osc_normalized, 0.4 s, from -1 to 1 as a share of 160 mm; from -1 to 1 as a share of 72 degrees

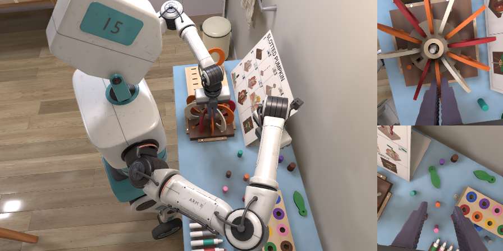R 443 -280 304, 14 0 -99, 0 -100 0, 47. L 375 -7 155, 0 -1 -100, 94 -35 0, 5. Base. Camera 83 -537 1138, 16 47 -87, 91 -41 -6

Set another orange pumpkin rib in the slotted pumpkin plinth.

[0.000, 0.000, 0.000, 0.000, 0.000, 0.000, 0.27, 0.000, 0.001, -0.025, -0.001, 0.003, 0.000, 1.00, 0.000, 0.000, 0.000]
